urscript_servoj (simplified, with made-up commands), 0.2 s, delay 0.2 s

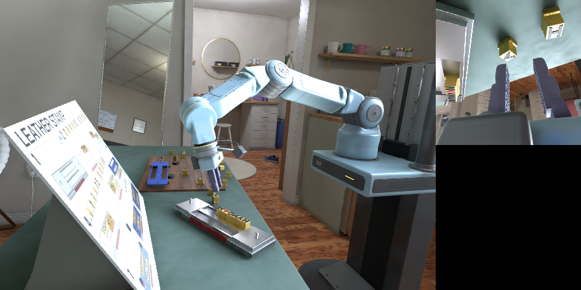R joints -2 71 37 53 -50 89 29, 674 212 48, -25 13 -96, -44 -90 0, 27. Torso joints 526. Base. Camera 842 881 312, -24 -95 -21, -97 24 4
servoj([-0.0337, 1.2450, 0.6479, 0.9260, -0.8759, 1.5481, 0.5044])
rq_move(160)
set_torso([0.526])
set_base([0.000, 0.000, 0.0000])

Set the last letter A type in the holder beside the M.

servoj([-0.0567, 1.1552, 0.6297, 1.1312, -0.9978, 1.2808, 0.3976])
set_base([0.000, 0.000, -0.0002])
